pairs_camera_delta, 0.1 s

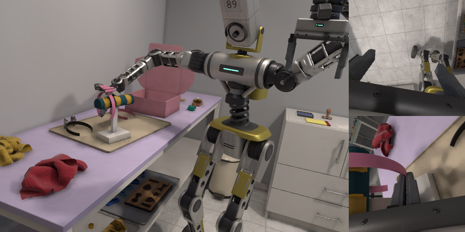R -332 -10 1260, -22 71 -67, -65 40 65, 2. L 350 -117 697, -9 95 29, -74 -26 63, 110. Base. Camera 498, 9 -95 -29

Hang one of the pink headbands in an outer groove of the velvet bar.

R: position x=-8 y=+13 z=-15 rotation rx=+0.0 ry=+0.1 rz=+0.2 grip=-2 | L: position x=+0 y=+0 z=+0 | base forward=+0 left=+0 turn_left=+0.0
